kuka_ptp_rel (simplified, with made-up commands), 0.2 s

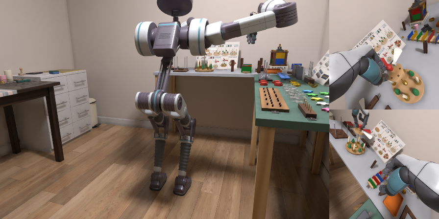R joints 84 107 -31 115 114 -64 -10, 553 -519 1058, 0 0 -100, 91 42 0, 24, tips 21 36 153, 34 80 154, 9 80 154. L joints 117 24 -61 109 57 -90 48, 735 -90 1012, 6 -3 -100, -89 46 -7, 2, tips 22 -42 153, 25 -72 155, 9 -56 78. Torso joints 279. Base. Camera -1492 -496 1032, 91 32 -26, 33 -94 -2

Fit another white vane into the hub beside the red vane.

R: GRIP(24.7)
L: GRIP(5.0)
L: SET_thumb({thumb_x 0.9, thumb_y 2.6, thumb_z 0.1})
L: SET_index({index_x 0.1, index_y -2.8, index_z 0.1})
